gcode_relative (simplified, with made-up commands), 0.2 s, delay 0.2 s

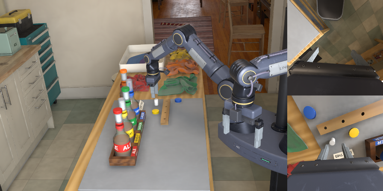R 91 -731 950, 0 0 -100, 86 50 0, 44. L 429 119 1189, 0 0 -100, 0 100 0, 110. Base. Camera 1246 708 1829, -54 -72 -43, -77 63 -9

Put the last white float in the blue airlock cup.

T1 G91 G1 X-0.4 Y-0.9 Z0.1
